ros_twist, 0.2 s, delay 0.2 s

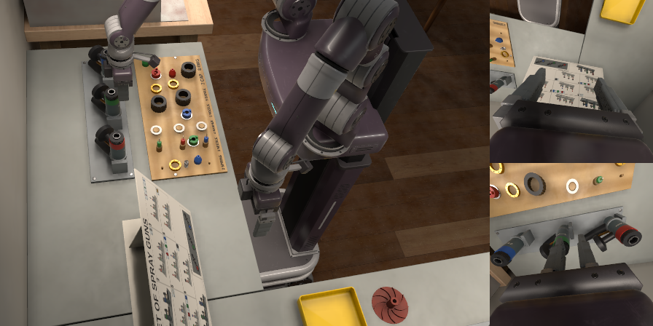R 515 -151 176, 1 0 -100, 0 100 0, 27. L 283 364 357, 0 1 -100, 0 100 1, 94. Base. Camera 563 840 1315, -25 -51 -82, -96 22 15

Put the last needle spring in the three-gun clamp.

right_twist: {linear: {x: -0.154, y: 0.150, z: -0.057}, angular: {x: 0.00, y: 0.00, z: 0.00}}
right_gripper: {position: 0.027}
left_twist: {linear: {x: -0.001, y: 0.002, z: 0.000}, angular: {x: 0.00, y: 0.00, z: 0.00}}
left_gripper: {position: 0.094}
cmd_vel: {linear: {x: 0.000, y: 0.000}, angular: {z: 0.00}}
